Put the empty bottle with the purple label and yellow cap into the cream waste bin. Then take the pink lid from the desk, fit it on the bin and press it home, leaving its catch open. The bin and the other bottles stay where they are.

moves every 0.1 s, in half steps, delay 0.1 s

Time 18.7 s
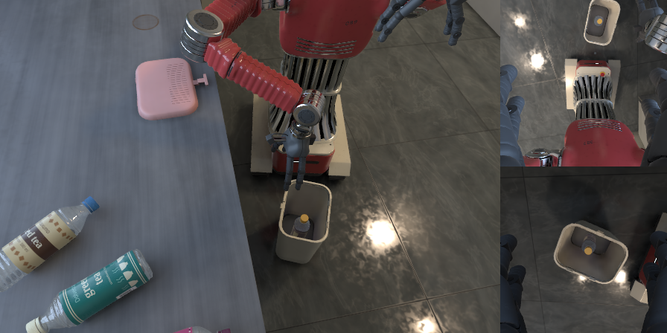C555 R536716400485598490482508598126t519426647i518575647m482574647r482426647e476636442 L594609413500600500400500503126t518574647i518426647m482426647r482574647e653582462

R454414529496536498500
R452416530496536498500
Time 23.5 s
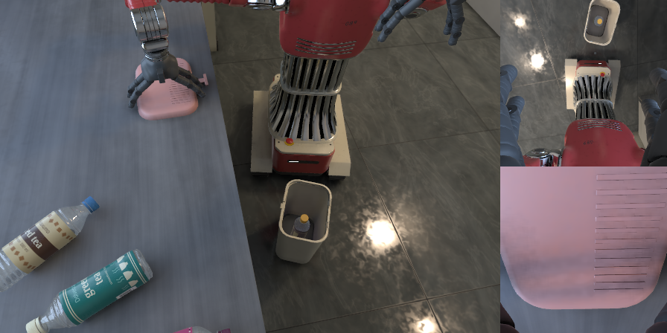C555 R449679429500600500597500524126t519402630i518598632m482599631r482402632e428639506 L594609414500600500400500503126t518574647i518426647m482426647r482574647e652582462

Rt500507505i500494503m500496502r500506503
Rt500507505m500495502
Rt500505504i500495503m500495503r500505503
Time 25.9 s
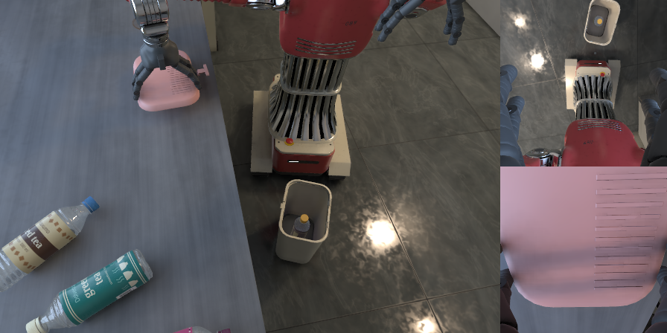C555 R452668428500600497596501529126t519417641i518584640m482584640r482417640e428637504 L594609414500600500400500503126t518574647i518426647m482426647r482574647e652582462

R587496488500466506500e514468464
R594502490501464507500e519462458
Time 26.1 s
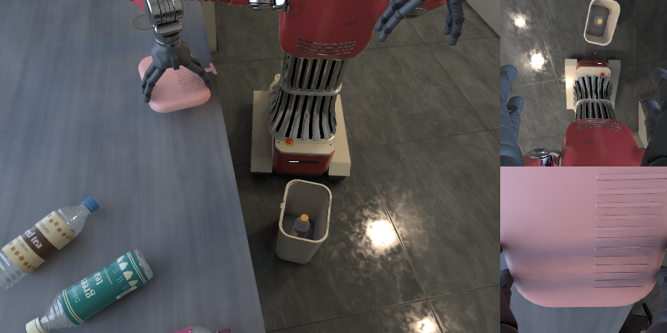C555 R460668427499600496592503540126t519417641i518584640m482584640r482417640e429634501 L594609414500600500400500503126t518574647i518426647m482426647r482574647e652582462

R599504492501464507500
R597508493504464507500
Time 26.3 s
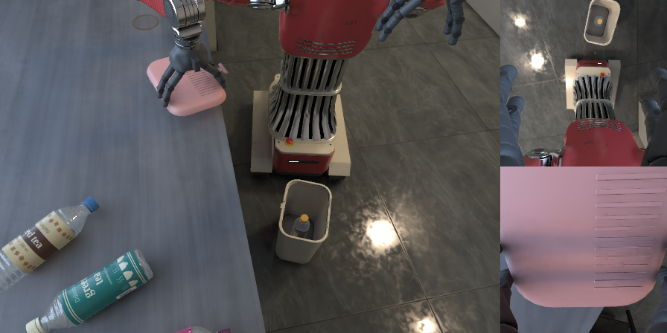C555 R471668425496600497585505552126t519417641i518584640m482584640r482417640e431630497 L594609414500600500400500503126t518574647i518426647m482426647r482574647e652582462

R597508496505462509500
R597508496503462510500
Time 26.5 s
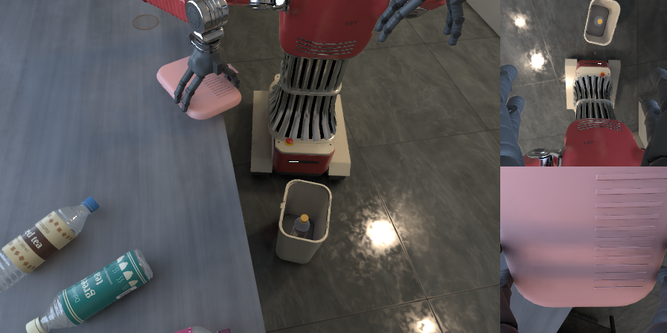C555 R482670425493600498577507564126t519417641i518584640m482584640r482417640e434627490 L594609413500600500400500503126t518574647i518426647m482426647r482574647e653582462

R598510498502464509500e545460438
R597512499505466509500
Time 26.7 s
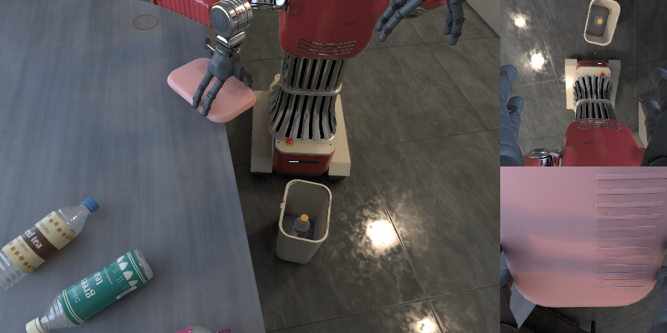C555 R492671424489599497566509574126t519417641i518584640m482584640r482417640e439623483 L594609414500600500400500503126t518574647i518426647m482426647r482574647e653582462

R598512501503464510500
R595516500503464510500
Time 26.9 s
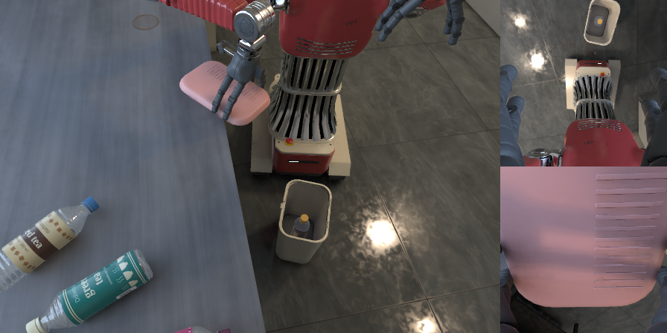C555 R503673424485599498555510583126t519417641i518584640m482584640r482417640e444618476 L594609414500600500400500503126t518574647i518426647m482426647r482574647e652582462

R592518500503464510500
R592520500503464510500i500442509e572480436
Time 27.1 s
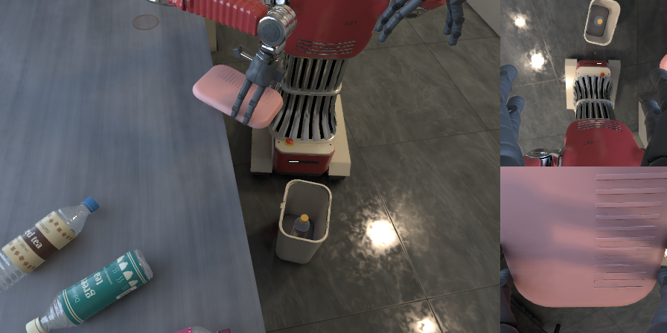C555 R513675424482598497543511590126t519417641i518584640m482584640r482417640e451616468 L594609413500600500400500503126t518574647i518426647m482426647r482574647e653582462

R591528501502464509500e577484439
R588534501502464509500
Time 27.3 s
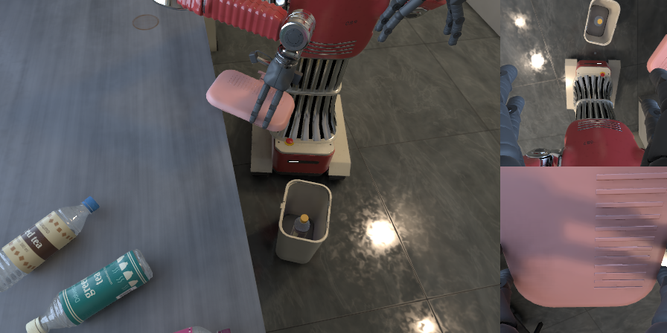C555 R524678424478597495529511595126t519417641i518584640m482584640r482417640e459614461 L594609414500600500400500503126t518574647i518426647m482426647r482574647e653582462

R578548499504462507500
R568560497504462505500
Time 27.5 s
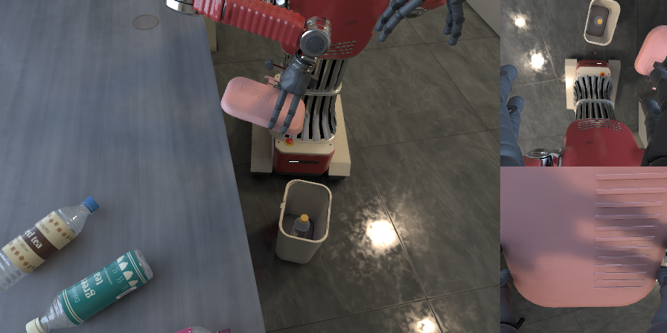C555 R533682423475597493515511598126t519417641i518584640m482584640r482417640e468613454 L594609414500600500400500503126t518574647i518426647m482426647r482574647e653582462

R560574496504464502500
R553580494504464499500e546540461
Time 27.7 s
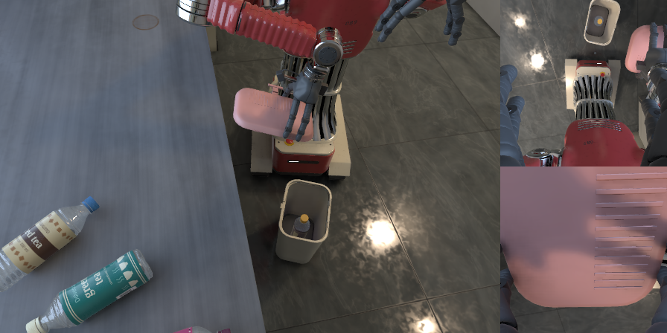C555 R540690423475596491501509600126t519417641i518584640m482584640r482417640e475616448 L594609413500600500400500503126t518574647i518426647m482426647r482574647e653582462

R547588494504462499500e544544465
R542590493504462499500e537550469
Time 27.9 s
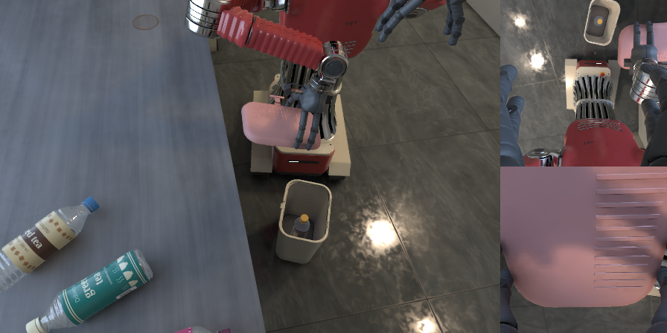C555 R546699422476597490487507599126t519417641i518584640m482584640r482417640e481620444 L594610413500600500400500503126t518574647i518426647m482426647r482574647e653582462

R539592493507462499500e538558470
R536592493507462499500e536558474
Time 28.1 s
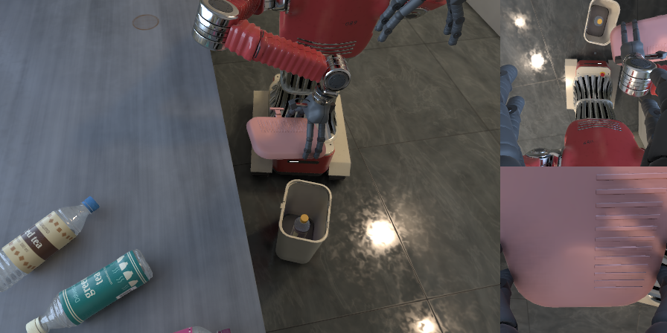C555 R550710421478597489472505596126t519417641i518584640m482584640r482417640e485626440 L594609414500600500400500503126t518574647i518426647m482426647r482574647e652582462

R535590494506464498500e534556479
R533590496506464498500
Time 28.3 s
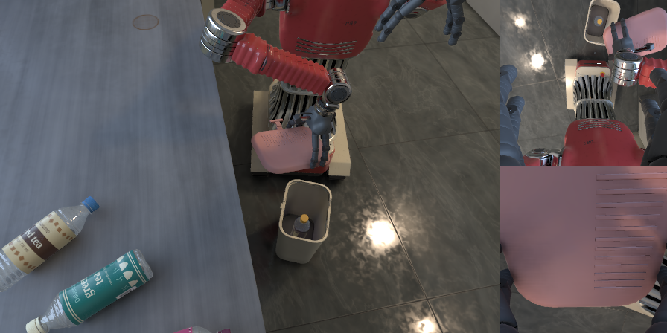C555 R554721420480597489459502591126t519417641i518584640m482584640r482417640e490632437 L594610413500600500400500503126t518574647i518426647m482426647r482574647e653582462

R530586495506464498500
R529586494506464498500
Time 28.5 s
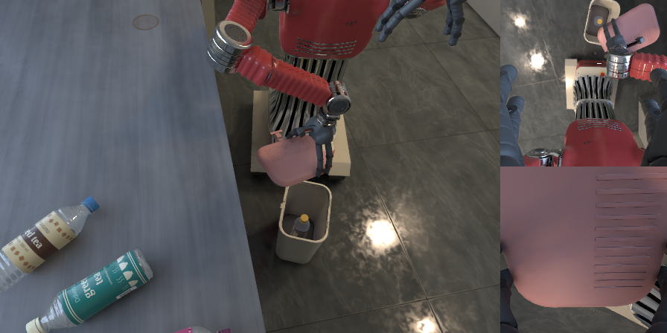C555 R558731420482598489447500585126t519417641i518584640m482584640r482417640e494638435 L594609413500600500400500503126t518574647i518426647m482426647r482574647e653582462

R529588494509462498500
R527586495509464498500e535554494
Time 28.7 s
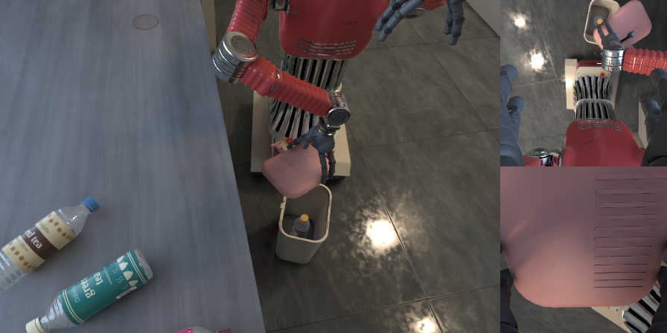C555 R561741419484598489435498576126t519417641i518584640m482584640r482417640e497645434 L594609414500600500400500503126t518574647i518426647m482426647r482574647e652582462

R525586495507464496500
R525582495507464496500
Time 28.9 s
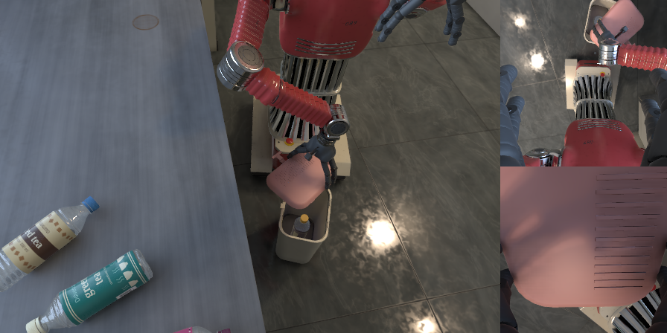C555 R565751418486599491425496566126t519417641i518584640m482584640r482417640e501652433 L594609413500600500400500503126t518574647i518426647m482426647r482574647e652582462

R522584495507464496500
R520584496509464495500
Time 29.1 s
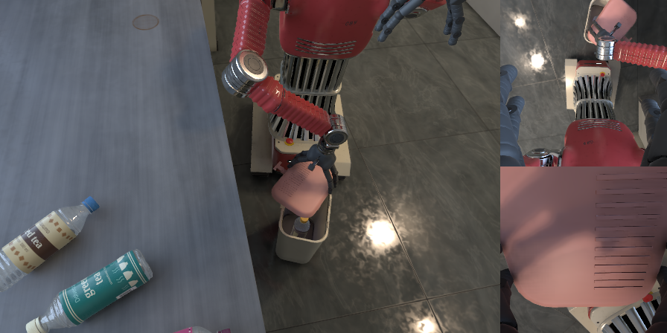C555 R567761417489599493416494555126t519417641i518584640m482584640r482417640e504658433 L594609414500600500400500503126t518574647i518426647m482426647r482574647e653582462

R516582497510464494500
R510582497509464492500
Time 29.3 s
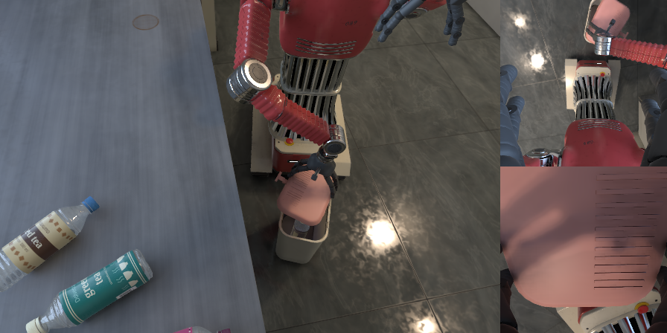C555 R569771417491599495410494542126t519417641i518584640m482584640r482417640e507665434 L594609413500600500400500503126t518574647i518426647m482426647r482574647e653582462

R502582499507468489500
R493576501505474488500e500550516
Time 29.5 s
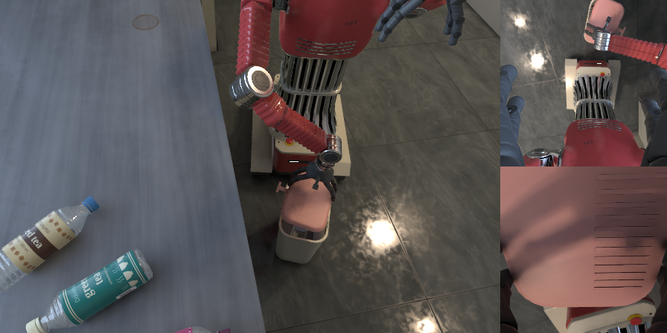C555 R570780417495600498405495529126t519417641i518584640m482584640r482417640e509672435 L594609413500600500400500503126t518574647i518426647m482426647r482574647e653582462

R490558501503486492500
R496536501
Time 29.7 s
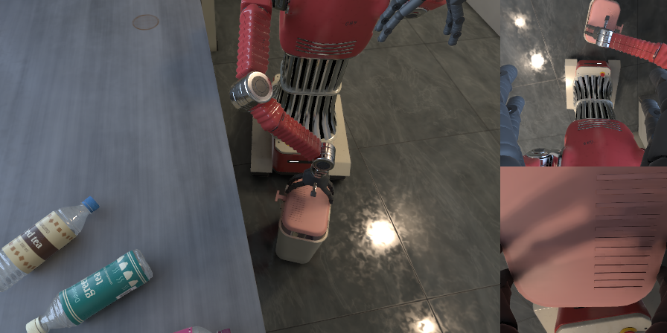C555 R569789417499600500402499521126t519417641i518584640m482584640r482417640e509678437 L594609413500600500400500503126t518574647i518426647m482426647r482574647e653582462

R498522501499500498500
R500514500
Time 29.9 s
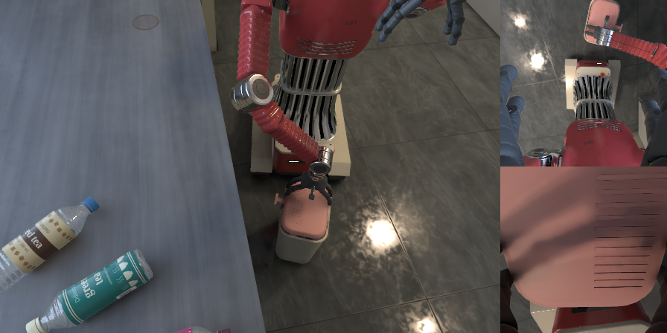C555 R569793417500600500402500521126t519417641i518584640m482584640r482417640e510681438 L594609414500600500400500503126t518574647i518426647m482426647r482574647e653582462

hold
Rt500534508i500441508
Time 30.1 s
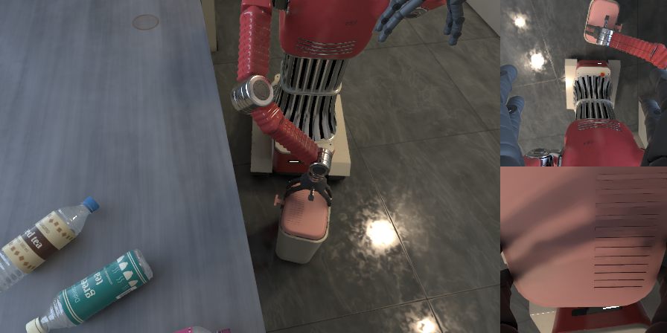C555 R569794417500600500402500521126t519417641i518584640m482584640r482417640e510682439 L594609414500600500400500503126t518574647i518426647m482426647r482574647e653582462

hold
hold
R500500500497500500500
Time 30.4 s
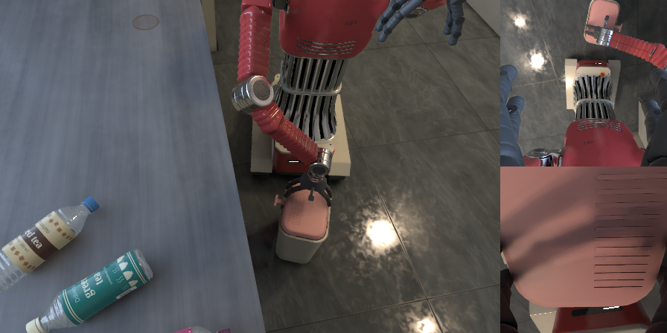C555 R569794417500600500402500521126t519417641i518584640m482584640r482417640e510682439 L594609414500600500400500503126t518574647i518426647m482426647r482574647e653582462

R500502500494500500500
R500504500
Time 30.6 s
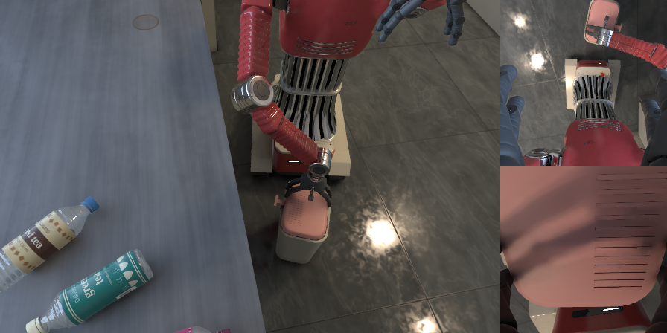C555 R569795416500600499402500521126t519417641i518584640m482584640r482417640e510682439 L594609413500600500400500503126t518574647i518426647m482426647r482574647e653582462

R500504500
R501504502
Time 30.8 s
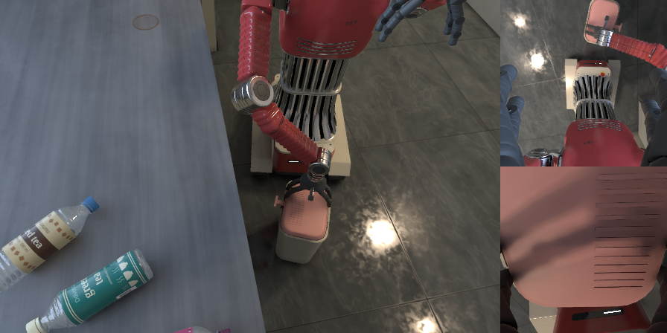C555 R569795416500600498402501521126t519417641i518584640m482584640r482417640e510683439 L594609414500600500400500503126t518574647i518426647m482426647r482574647e653582462

R500502500
R500500500
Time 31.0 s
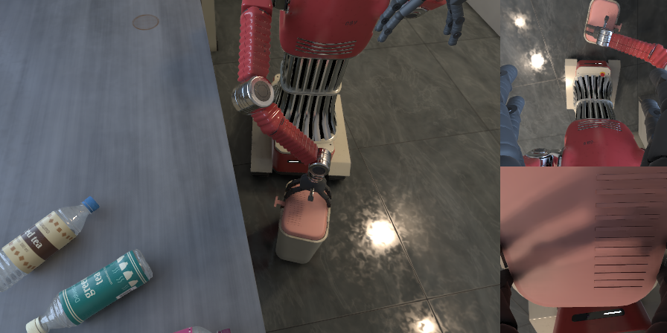C555 R569796416500600498402501521126t519417641i518584640m482584640r482417640e511683439 L594609413500600500400500503126t518574647i518426647m482426647r482574647e653582462

Rt500525508i500455510m500459510r500543510
Rt500508504i500486506m500487506r500514506
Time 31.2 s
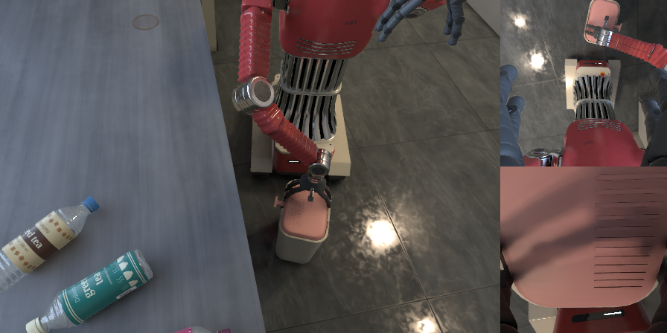C555 R569796416500600498402501521126t519417641i518584640m482584640r482417640e511684440 L594609413500600500400500503126t518574647i518426647m482426647r482574647e653582462

Rt500499500i500501500m500501500r500499500
Ri500501499m500501499
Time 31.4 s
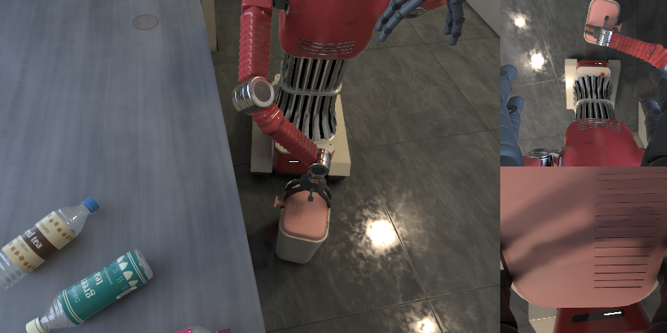C555 R569796416500600498402501521126t519415640i518585640m482585639r482415640e511684440 L594609414500600500400500503126t518574647i518426647m482426647r482574647e653582462

Rt500500499r500500499
Rt500500499i500500499m500500499r500500499
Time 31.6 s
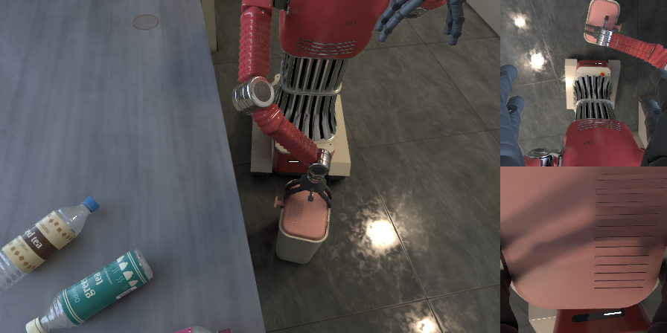C555 R569796416500600498402501521126t519415640i518586639m482587638r482414639e511684440 L594609414500600500400500503126t518574647i518426647m482426647r482574647e653582462

Rt500498498i500502498m500502498r500498498
Rt500493495i500508495m500508495r500493495
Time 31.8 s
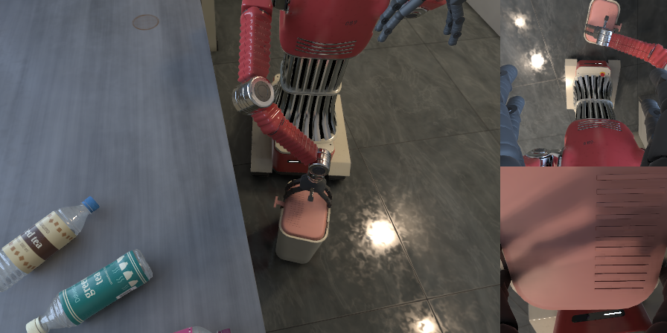C555 R569796416500600498402501521126t519415639i518586638m482587638r482414639e511684440 L594609414500600500400500503126t518574647i518426647m482426647r482574647e653582462

Rt500490492i500512493m500512493r500489493
Rt500493495i500509495m500510495r500492495
